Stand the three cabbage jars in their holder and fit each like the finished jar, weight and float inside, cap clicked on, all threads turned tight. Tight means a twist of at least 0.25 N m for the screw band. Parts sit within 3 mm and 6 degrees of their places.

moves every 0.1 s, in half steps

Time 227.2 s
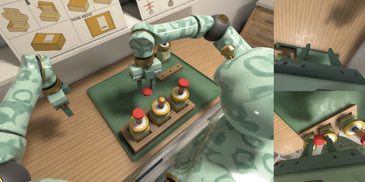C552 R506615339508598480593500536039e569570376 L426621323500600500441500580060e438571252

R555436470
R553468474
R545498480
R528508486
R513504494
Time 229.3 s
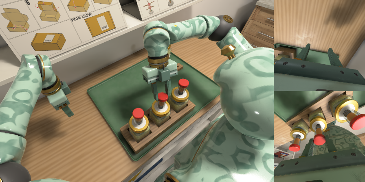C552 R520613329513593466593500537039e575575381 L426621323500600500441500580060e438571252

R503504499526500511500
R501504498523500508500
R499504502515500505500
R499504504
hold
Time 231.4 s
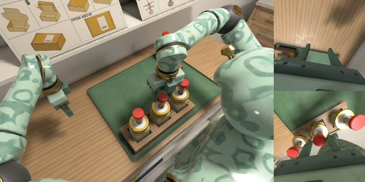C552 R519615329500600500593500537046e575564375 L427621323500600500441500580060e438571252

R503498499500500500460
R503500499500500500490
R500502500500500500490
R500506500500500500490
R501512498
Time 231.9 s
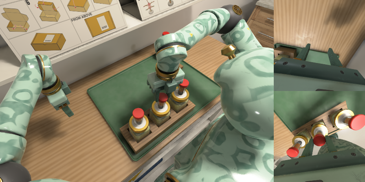C552 R520615329500600500593500537039e575564376 L427621322500600500441500580060e438571252

R500516500
R500516500
R501516498
R501506498
R501488498
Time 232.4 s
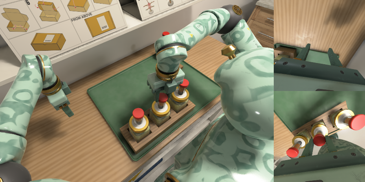C552 R520615329500600500593500537039e575564375 L427621323500600500441500580060e438571252

R501480498
R503482499
R503490499
hold
hold
hold
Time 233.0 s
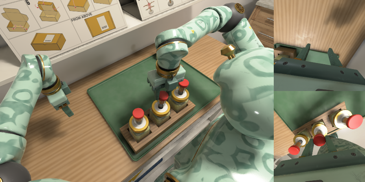C552 R520612329500600500593500537039e575562375 L426621323500600500441500580060e438571252

R501508498
R501518498
R500518500
R500512500500500500514
hold
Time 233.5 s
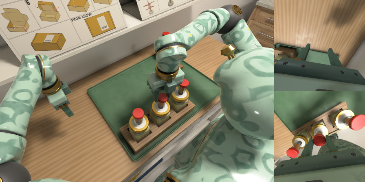C552 R519615329500600500593500537053e575564375 L427621323500600500441500580060e438571252

hold
hold
R501498503
R494490517
R489482537499500502507
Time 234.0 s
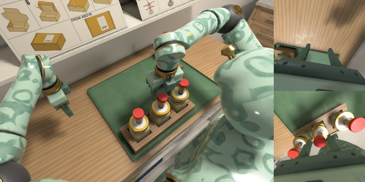C552 R518614332500600500593500537058e575563376 L427621322500600500441500580060e438571252

R495492568
R506506593
R512512606
R515510605
R517514603
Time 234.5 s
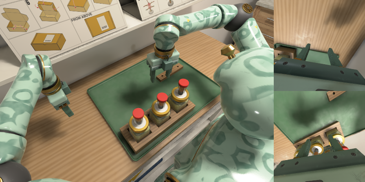C552 R521616358500600500593501537060e588565382 L427621323500600500441500580060e438571252

R516518601
R515522590
R511520572
R508510539
R502502511
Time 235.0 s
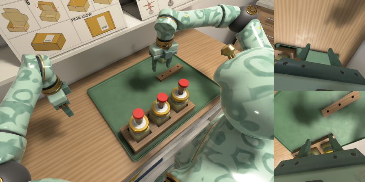C552 R524621376500600500593500537060e596569385 L427621323500600500441500580060e438571252

hold
hold
hold
hold
hold
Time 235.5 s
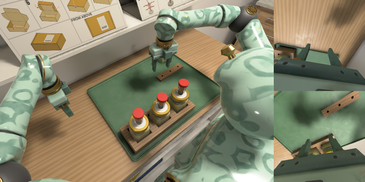C552 R524621376500600500593500537060e596569385 L427621323500600500441500580060e438571252

hold
hold
hold
hold
hold
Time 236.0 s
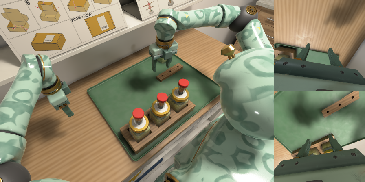C552 R524621376500600500593500537060e596569385 L427621323500600500441500580060e438571252

done
